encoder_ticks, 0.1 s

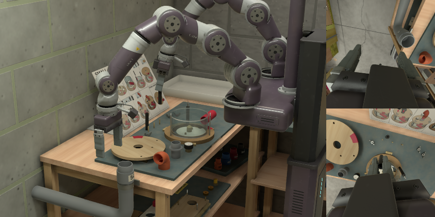R joints -17 29 19 92 3 27 -9, 508 -43 222, 21 9 -97, 40 -91 0, 14. L joints 43 44 9 87 0 40 -43, 398 504 179, 0 0 -100, 0 -100 0, 94. Torso joints 803. Base. Camera -494 1801 876, 44 -83 -34, -88 -47 0
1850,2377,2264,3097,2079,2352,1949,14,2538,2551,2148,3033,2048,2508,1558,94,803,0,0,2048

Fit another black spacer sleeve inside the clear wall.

1818,2311,2287,3158,2170,2355,1675,0,2537,2552,2148,3033,2048,2508,1559,94,803,0,0,2048
